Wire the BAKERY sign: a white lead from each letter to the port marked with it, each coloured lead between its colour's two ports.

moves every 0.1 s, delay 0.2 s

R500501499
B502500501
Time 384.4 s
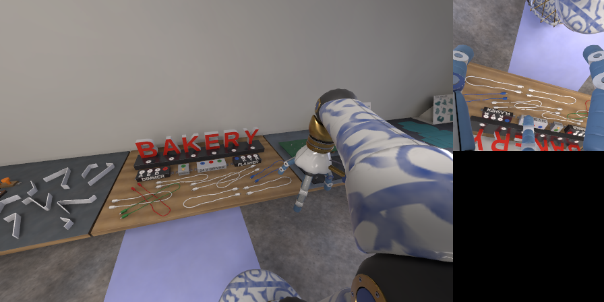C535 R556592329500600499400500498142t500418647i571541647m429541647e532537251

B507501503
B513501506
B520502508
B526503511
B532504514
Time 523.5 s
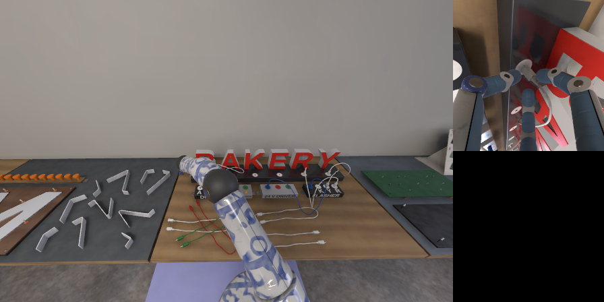C535 R466660417523579557532439572024t500480646i518510647m483510647e495579320

R501460470495504502500
R517461466489508505500
R538473468484512508500
R554488473480514510500
R563498477478516513500
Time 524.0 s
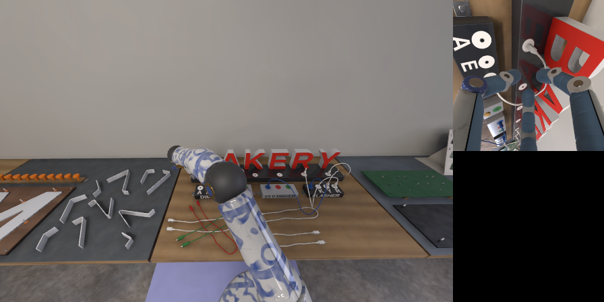C535 R466641403523583550538445574025t500480646i518510647m482510647e500564311

R567500478477518516500
R567501478476519519500
R567503478476520522500
R567504478478520524500
R568505477480521525500e555501503
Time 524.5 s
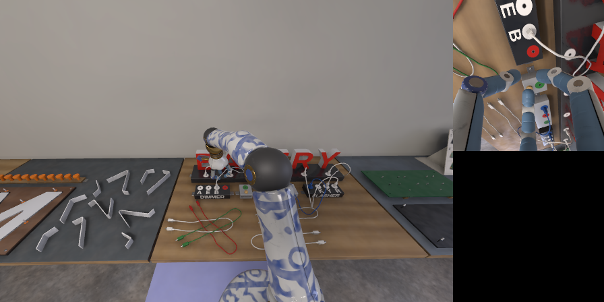C535 R496638389508599511569486571025t500480646i518510647m482510647e523555310

R569507476482521526500
R569509476484520527500
R567511477487518526500
R567514476489517525500
R563520476492515523500
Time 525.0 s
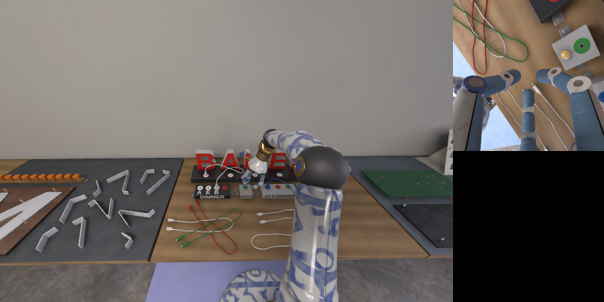C535 R532640374457589483582546534025t500480646i518510647m482510647e555556309

R557528477494513520500
R538540482496510514500
R515550490498505507500
R499544496499502502500
R496531498
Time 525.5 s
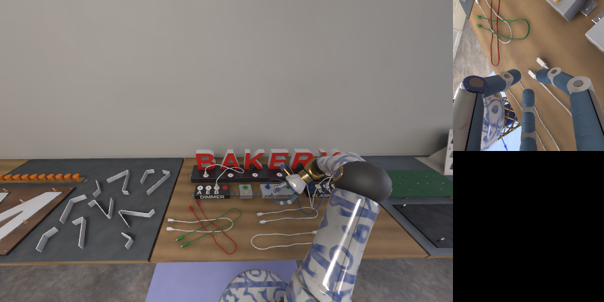C535 R558654363426566489565575510025t500480646i518510647m482510647e576568310

R498516498
R499506500
hold
R500501500500500500500
hold
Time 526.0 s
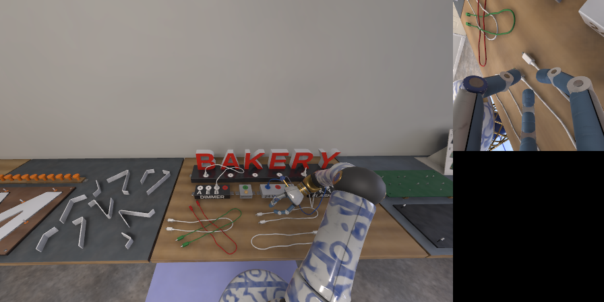C535 R557665362425566489565576509025t500480646i518510647m482510647e578571313

R496503500
R490505500
R482510499500499500500
R475514498501499500500
R474516498
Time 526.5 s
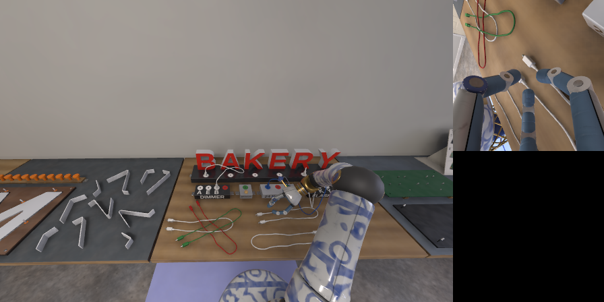C535 R553667362425565488565576509025t500480646i518510647m482510647e577571313

R479516498
R486514498
R491511499
R495507500
R498505500
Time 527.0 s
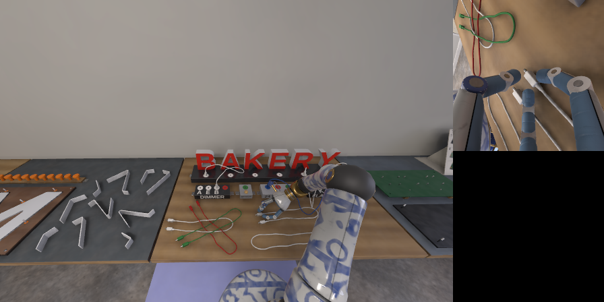C535 R543673361425565488565576510025t500480646i518510647m482510647e575572315

R499504500
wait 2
Rt500501500i499500500m501501500
R500502499t500505500i496498500m504499500
R500503499
Rt500505500i496498500m504499500
